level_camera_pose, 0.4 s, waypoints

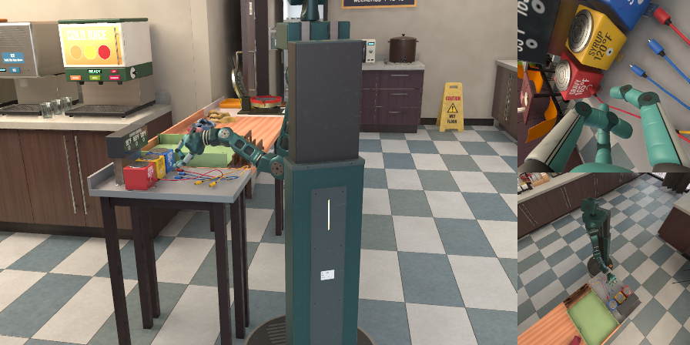R -348 552 1910, -72 68 13, 67 73 -13, 30, tips 0 30 106, 17 10 152, -17 10 152. Base. Camera 645, -1 30 95, 100 2 0
R413638727428568513567573487030t500500500i500500500m500500500 B500500500

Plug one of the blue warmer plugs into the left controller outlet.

R423645740429569515568573487029
